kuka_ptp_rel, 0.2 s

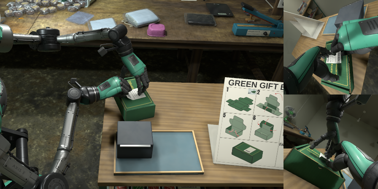R joints 43 22 -62 113 145 65 -110, 561 36 912, 74 12 -66, 66 9 75, 7, tips 15 30 124, 16 61 125, 6 44 68, -10 41 60, -22 40 54. L joints 72 27 -50 84 67 -82 -15, 591 74 907, -3 12 -99, -54 84 12, 81, tips 15 1 125, 21 -97 125, 4 -93 125, -13 -95 121, -28 -96 107. Torso joints 203. Base. Camera 288 -811 1639, 28 72 -64, 94 -32 6

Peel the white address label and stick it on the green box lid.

R: PTP_REL {A1 1.32, A2 -0.65, A3 1.31, A4 0.61, A5 6.86, A6 2.55, A7 -4.10}
R: GRIP(8.9)
R: SET_middle({middle_x 0.0, middle_y -0.3, middle_z 2.2})
R: SET_ring({ring_x 0.0, ring_y -0.5, ring_z 2.1})
R: SET_little({little_x 0.5, little_y -0.5, little_z 2.1})
L: GRIP(83.3)
L: SET_index({index_x 0.0, index_y 1.3, index_z 0.4})
